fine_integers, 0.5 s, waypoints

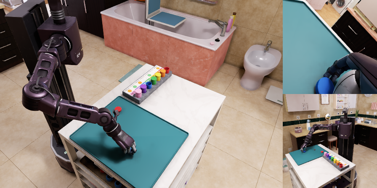R 460 -486 21, 0 0 -100, 92 -38 0, 33, tips 12 13 105, 20 58 106, 5 60 105, -8 34 55, -18 33 50. Base. Camera 559 -996 823, -6 74 -67, 100 9 1
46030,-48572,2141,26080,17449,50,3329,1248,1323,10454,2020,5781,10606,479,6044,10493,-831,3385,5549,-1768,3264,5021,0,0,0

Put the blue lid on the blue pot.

46418,-46298,7922,25608,18160,67,1603,1322,2622,10291,1959,5432,10453,478,5424,10420,-830,3383,5210,-1676,3268,4726,-7,7,0
